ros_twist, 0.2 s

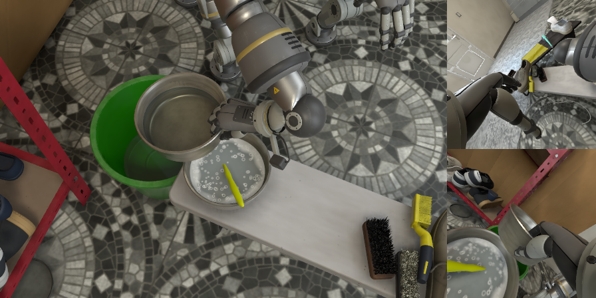R 537 -327 128, -21 -21 -96, -62 -73 29, 0, tips 13 38 105, 18 48 106, 2 48 105, -11 50 101, -22 57 91. L 542 -51 334, 0 0 -100, -100 0 0, 81, tips 13 10 103, 18 -89 104, 3 -89 105, -11 -90 102, -24 -88 86. Camera 971 -497 1052, -40 16 -90, 40 92 -1

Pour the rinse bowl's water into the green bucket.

right_twist: {linear: {x: -0.039, y: -0.075, z: -0.026}, angular: {x: 0.13, y: -0.15, z: -0.48}}
right_gripper: {position: 0.000}
right_thumb: {thumb_x: 0.000, thumb_y: 0.000, thumb_z: 0.000}
right_index: {index_x: 0.000, index_y: 0.000, index_z: 0.000}
right_middle: {middle_x: 0.000, middle_y: 0.000, middle_z: 0.000}
right_ring: {ring_x: 0.000, ring_y: 0.000, ring_z: 0.000}
right_little: {little_x: 0.000, little_y: 0.000, little_z: 0.000}
left_twist: {linear: {x: 0.000, y: 0.000, z: 0.000}, angular: {x: 0.00, y: 0.00, z: 0.00}}
left_gripper: {position: 0.081}
left_thumb: {thumb_x: 0.000, thumb_y: 0.000, thumb_z: 0.000}
left_index: {index_x: 0.000, index_y: 0.000, index_z: 0.000}
left_middle: {middle_x: 0.000, middle_y: 0.000, middle_z: 0.000}
left_ring: {ring_x: 0.000, ring_y: 0.000, ring_z: 0.000}
left_little: {little_x: 0.000, little_y: 0.000, little_z: 0.000}
